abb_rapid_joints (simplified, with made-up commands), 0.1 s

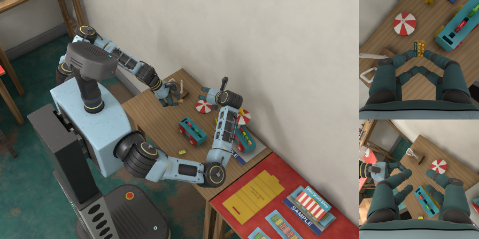R joints 47 31 -42 90 86 -72 88, 540 -38 208, 12 74 -66, 66 -56 -50, 26, tips 19 -21 131, 19 21 131, -19 21 131, -19 -21 131. L joints 74 54 -102 120 48 -47 121, 464 101 92, 41 -35 -84, -75 -66 -9, 14, tips 19 15 129, 19 -15 130, -19 -6 127, -19 6 127. Torso joints 719. Base. Camera -230 -840 1578, 35 46 -81, 78 -63 -2
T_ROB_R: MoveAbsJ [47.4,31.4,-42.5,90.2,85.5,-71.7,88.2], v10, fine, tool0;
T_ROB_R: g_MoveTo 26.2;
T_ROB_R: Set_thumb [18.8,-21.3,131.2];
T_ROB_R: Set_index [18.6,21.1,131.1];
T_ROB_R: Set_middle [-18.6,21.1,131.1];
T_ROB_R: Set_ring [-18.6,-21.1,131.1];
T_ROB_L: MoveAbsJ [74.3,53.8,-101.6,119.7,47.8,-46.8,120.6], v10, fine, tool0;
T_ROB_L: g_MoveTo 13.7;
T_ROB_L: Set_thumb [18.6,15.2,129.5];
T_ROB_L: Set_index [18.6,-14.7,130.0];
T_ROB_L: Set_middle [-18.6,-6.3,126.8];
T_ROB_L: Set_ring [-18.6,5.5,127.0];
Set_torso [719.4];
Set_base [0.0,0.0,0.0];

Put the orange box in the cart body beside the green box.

T_ROB_R: MoveAbsJ [47.5,31.4,-42.5,90.2,85.5,-71.7,88.3], v10, fine, tool0;
T_ROB_R: g_MoveTo 25.9;
T_ROB_R: Set_thumb [18.8,-20.8,130.8];
T_ROB_R: Set_index [18.6,21.4,131.2];
T_ROB_R: Set_middle [-18.6,21.5,131.2];
T_ROB_R: Set_ring [-18.6,-21.5,131.2];
T_ROB_L: MoveAbsJ [68.7,50.8,-97.9,119.7,31.2,-41.2,135.9], v300, fine, tool0;
T_ROB_L: g_MoveTo 0.0;
T_ROB_L: Set_thumb [18.6,5.2,126.5];
T_ROB_L: Set_index [18.6,3.3,122.0];
T_ROB_L: Set_middle [-18.6,1.4,123.2];
T_ROB_L: Set_ring [-18.6,-1.3,123.5];
